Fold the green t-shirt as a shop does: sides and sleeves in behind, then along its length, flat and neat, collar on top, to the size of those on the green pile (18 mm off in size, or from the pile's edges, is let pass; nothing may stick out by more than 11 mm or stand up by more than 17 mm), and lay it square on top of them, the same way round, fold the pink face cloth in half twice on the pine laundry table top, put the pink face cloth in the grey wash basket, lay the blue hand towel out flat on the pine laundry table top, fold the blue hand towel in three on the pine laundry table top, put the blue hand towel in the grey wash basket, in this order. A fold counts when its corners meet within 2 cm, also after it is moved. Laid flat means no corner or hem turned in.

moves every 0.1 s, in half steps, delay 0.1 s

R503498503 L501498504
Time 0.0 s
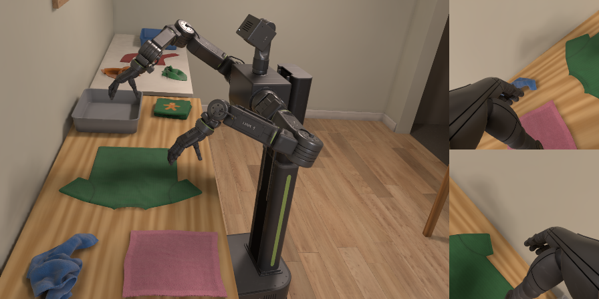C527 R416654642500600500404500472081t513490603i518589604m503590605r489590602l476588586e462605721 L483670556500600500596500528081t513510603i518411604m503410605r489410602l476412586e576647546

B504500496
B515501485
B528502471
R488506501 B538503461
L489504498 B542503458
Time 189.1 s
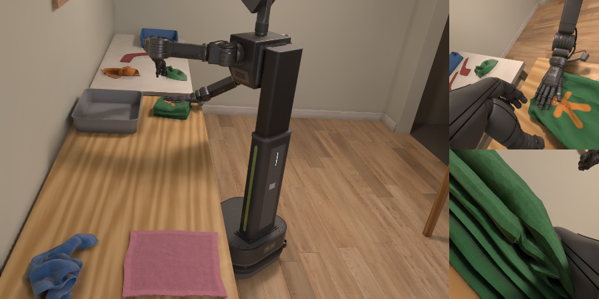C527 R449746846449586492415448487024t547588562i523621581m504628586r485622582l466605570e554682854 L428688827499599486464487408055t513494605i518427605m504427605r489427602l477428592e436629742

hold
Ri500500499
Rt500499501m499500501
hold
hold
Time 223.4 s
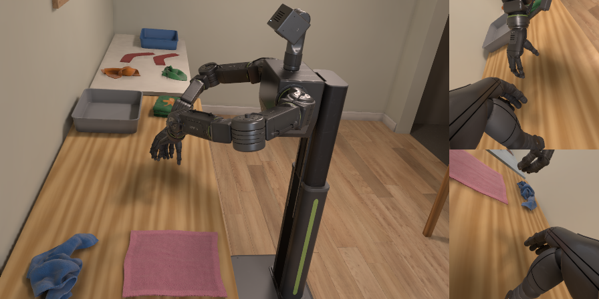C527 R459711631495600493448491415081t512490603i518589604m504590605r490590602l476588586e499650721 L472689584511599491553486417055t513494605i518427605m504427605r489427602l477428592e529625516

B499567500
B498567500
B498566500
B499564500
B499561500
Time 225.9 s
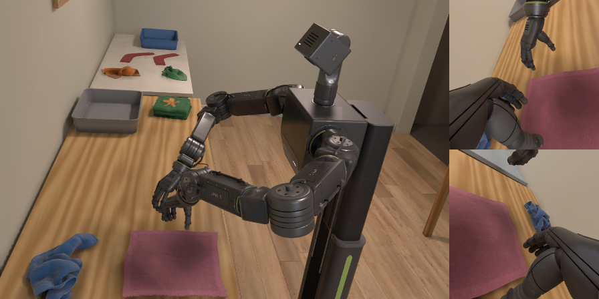C527 R473712549497600496433495426077t513496605i518585605m504585605r490585602l477581589e510654639 L485692501506600497571493430050t513491605i518429605m504429605r489428602l478429593e547627433

R512510489503528497500t500506501i500496501m500498501r500496500l499499501 L506528482504466507500t500501500i500501500m500502500r500502500l499498499
R512512491503530497500t500495499i500502499m500499500r500499500 L506534482501462506500l499499499
R512512491501530498500t500500499i500498499m500495500r500495500l500497501 L506536482499462506500t500498500i500502500m500502500r500502500l499497499
R514514490501532498500t500499499i500498499m500496499l500497501 L504538483499460506500t500494500i500503500l499499499
R514512489500532498500t500504499i500495499m500496499r500495500l500496501 L505538485499460504500t500498500i500502500m500502500r500502500l499495498
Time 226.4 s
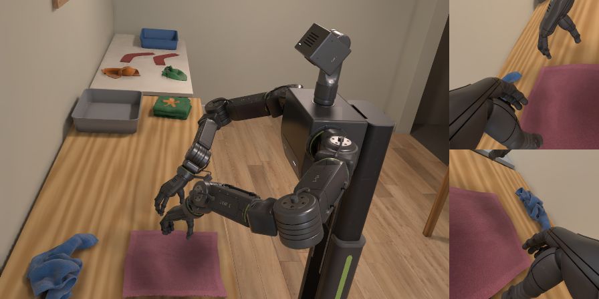C527 R475714546499600499418499443069t513499605i518581606m504581606r490579602l477578591e510659634 L485699496502600500588498452047t513491605i518431605m504431605r489431602l478431593e551632430

R514514490500532498500i500495500m500495500r500495500 L505540485499462504500t500495500i500503500l499500498e497526505
R514514490500530500500t500504500i500494500m500495500r500495500l500497500e495514470 L505542485499464502500t501490499i500506500m500504500r500502500
R512516491500528500500t500505500i500494500m500495500r500495500l500499499e489502470 L505544486499466502500t500499500i500501500m500501500l500499499
R510518491500526500500t500505500i500494500m500495500r499495500l499500499e484494469 L505544488500466500500m500502500r500502500l500498499
R511518493500524500500t500504500i500495500m500495500l499502499e487494470 L504544491500468500500i500498500l500502500
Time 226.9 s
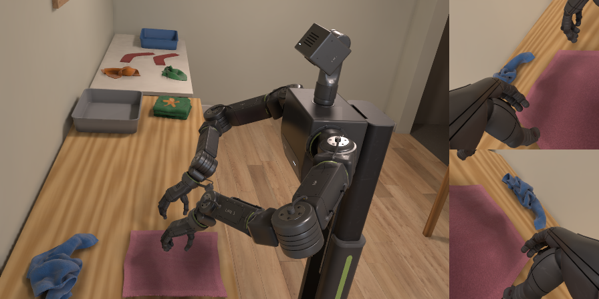C527 R478718544500600499407500464056t513505605i518572605m504573605r490571602l478569593e509663627 L486709492500600499598500480034t513482604i518437605m504434605r489433602l477431592e551639431

R509516494500522502500t500504500i500495500m500495500r500496500l499502498e491498471 L504542491500470500500t500502500i500501500r500502500
R511514495500520500500t500505500m500495500e494502473 L504540493500474500500i500501500l500503500
R509514496500518500500i500496500m500495500r500497500l499506498e494502475 L504538493500476500500l500502500
R509514496500518500500t500504500e494502477 L504536493500478500500t500495500i500502500m500501500r500501500
R507512496500516500500t500505500i500497500m500499500l500499500e494500477 L505532495500480500500t500499500i500501500
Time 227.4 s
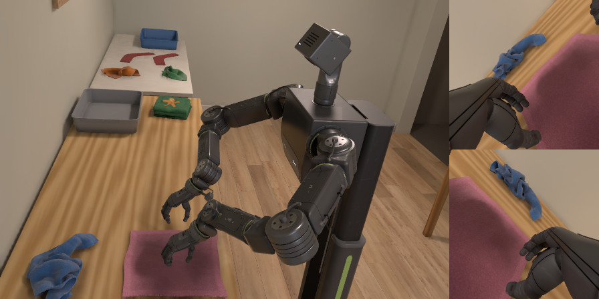C527 R480722542500600499402500481041t513512605i518565605m504566605r490566602l477571592e507663622 L486719490500600500600500503038t513486604i518436605m504435605r489435602l477433592e550645433

R505508497500510500500t501513498i500493499m500497499r500499500l501498500 L503520497t500495500i500503500m500501500
Rt500502500i500499500m500499500l500494500 Lt500501500i500499500
Rt500498500i500502500l500495500 Li500499500
Rm500501501
hold
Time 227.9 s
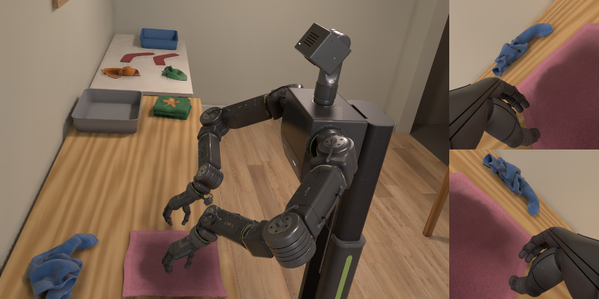C527 R480723541500600499401500488032t513518604i518562605m504563605r489564602l477568592e506663619 L487723489500600500599500512035t513484604i518437605m504436605r489436602l477434592e549648434

R500500502l500499500 L500502502
R500510500 L500510500
R500522498502502500500e495498487 L498522499
R499536496e491494480 L495536497500502500500
R497542497e490490474 L493544496
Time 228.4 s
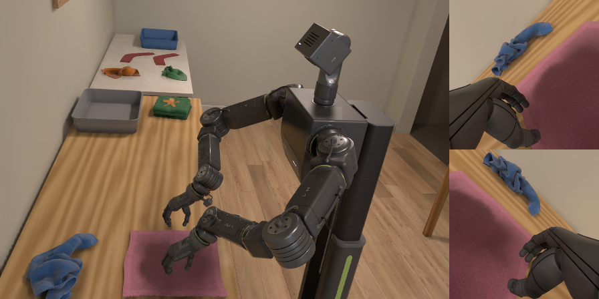C527 R480725541500600500401500488036t513515604i518564605m504564605r489564602l477566592e506663618 L486725489500600500599500511036t513485604i518436605m504436605r489436602l477434592e549649435

R498548499500502500500e492492475 L495548497
R500548500e494494475 L500548500
R500544502e494498477 L502544501
R502536501e498500482 L502536501
R502522501e499500488 L502522500
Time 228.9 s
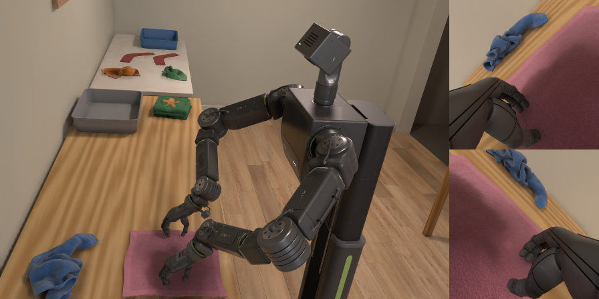C527 R480736540500600500401500490036t513515604i518564605m504564605r489564602l477566592e505662613 L485736488500600500599500511036t513485604i518436605m504436605r489436602l477434592e548654438

hold
hold
hold
hold
R500500502 L500502502
R500504502 L500504502
